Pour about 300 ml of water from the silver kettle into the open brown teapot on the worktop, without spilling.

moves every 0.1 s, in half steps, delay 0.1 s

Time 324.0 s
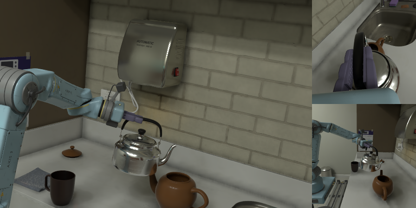C513 R500588556598521503503500400015e422556482

hold
hold
hold
hold
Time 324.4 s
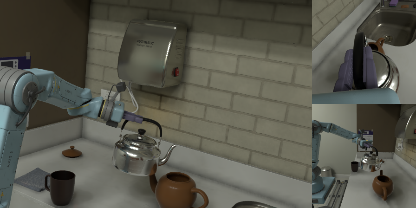C513 R500588556598521503503500400015e422556482

hold
R500496504
R500494512
R500492525501498498500
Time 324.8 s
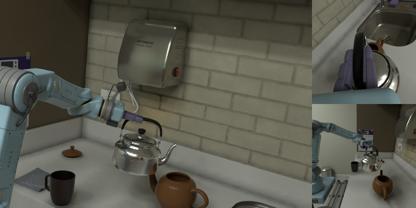C513 R500588557598521503503500400015e422556482

R502488538
R503484552499496497500
R502482563500494496500e523514540
R503480577500492496500
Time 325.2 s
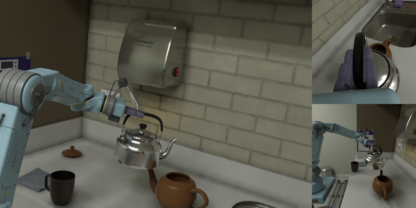C513 R501585566598520505505500400015e424558487

R504480587502492496500
R503486598500492496500
R504496600501492494500
R507508600501492494500
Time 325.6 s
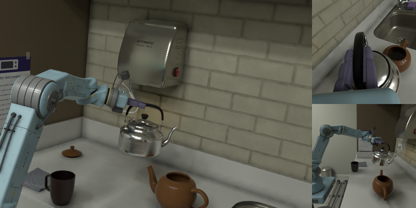C513 R502582586598517510511500401015e430563501

R505516599501492494500
R503522598501492494500
R503526593501492494500
R505536585501494494500
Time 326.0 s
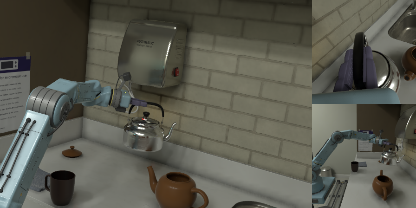C513 R503586608598513516516500401015e434574518

R507548579501494494500e518566567
R507558566
R511562554
R511558547
